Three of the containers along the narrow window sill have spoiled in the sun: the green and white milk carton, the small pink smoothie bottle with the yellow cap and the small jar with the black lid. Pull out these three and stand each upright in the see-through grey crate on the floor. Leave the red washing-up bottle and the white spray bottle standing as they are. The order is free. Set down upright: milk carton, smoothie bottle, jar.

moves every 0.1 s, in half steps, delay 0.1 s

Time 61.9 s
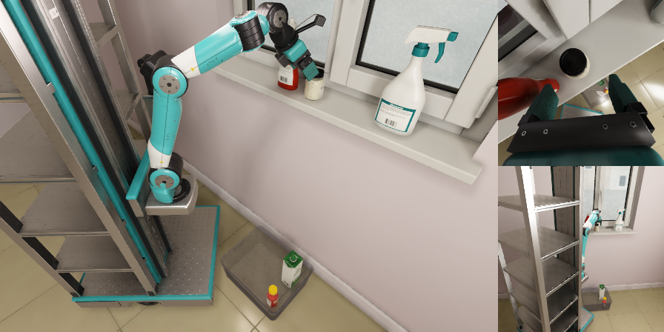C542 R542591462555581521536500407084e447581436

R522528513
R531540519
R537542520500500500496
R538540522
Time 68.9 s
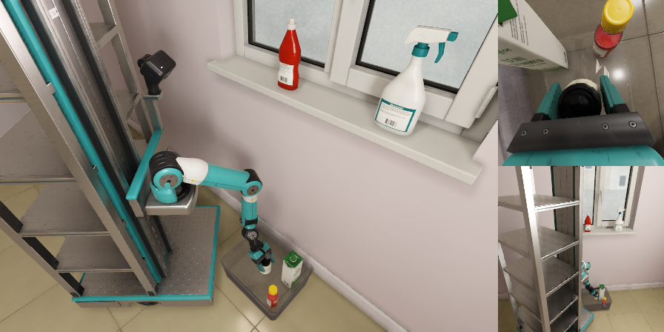C542 R516826428541581458428500430059e495711460

hold
hold
R502500500
R502508500e500508500
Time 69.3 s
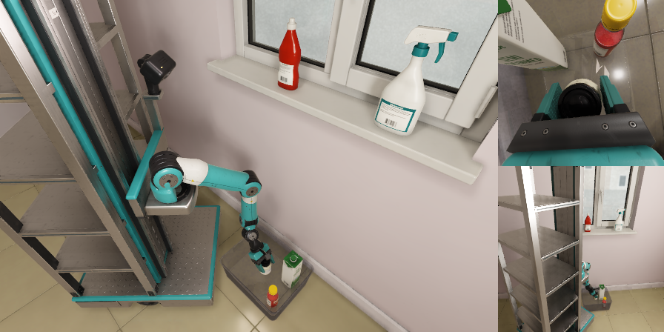C542 R515827428541581458428500430059e495712460

R500522500e500522502
R498536500e500538502
R498548500e496548501
R500550500e496550499
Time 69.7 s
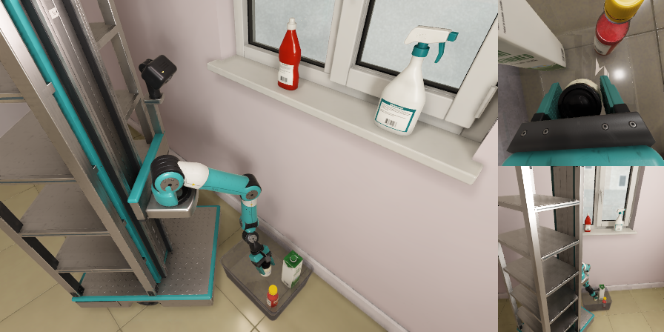C542 R516834428541581458428500430059e494717460

R500544500e500544502
R500540502e502540502
R500538502e502538502
R500536500e502536502
